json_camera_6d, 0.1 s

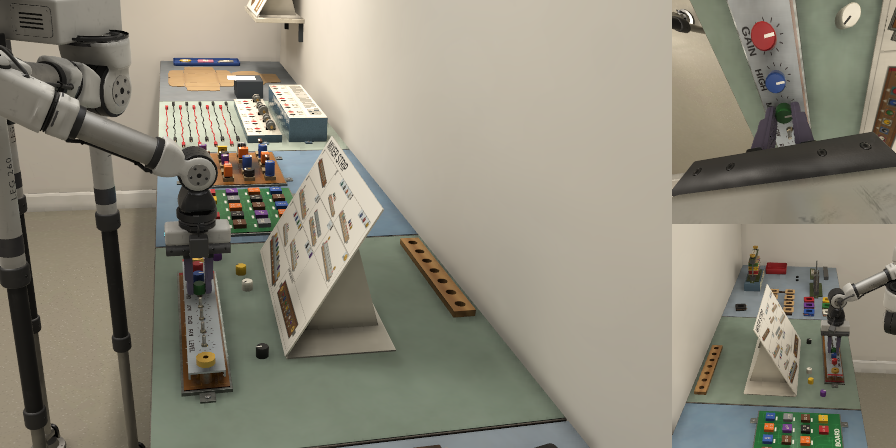R -248 112 1286, -5 92 39, 97 -5 23, 21. Base. Camera 670, 4 -92 -39
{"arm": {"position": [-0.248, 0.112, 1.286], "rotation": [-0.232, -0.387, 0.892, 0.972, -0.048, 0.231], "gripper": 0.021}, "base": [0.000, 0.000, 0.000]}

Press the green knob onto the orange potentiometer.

{"arm": {"position": [-0.248, 0.112, 1.286], "rotation": [-0.231, -0.388, 0.892, 0.972, -0.048, 0.231], "gripper": 0.031}, "base": [0.000, 0.000, 0.000]}
